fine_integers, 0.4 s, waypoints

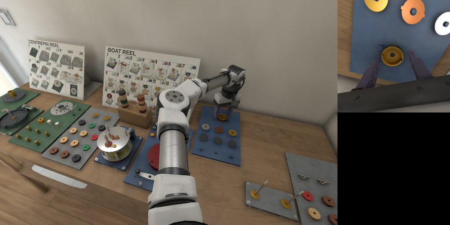R 897 -49 41, 0 0 -100, -52 85 0, 60. Base. Head 18 43. Camera 249 25 603, 70 23 -68, 31 -95 0
89684,-4946,4137,-8465,30248,-22,6022,0,0,0,3150,7493

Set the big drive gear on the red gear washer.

89680,-5261,4137,-8444,30241,-52,6022,-13,17,0,3127,7500
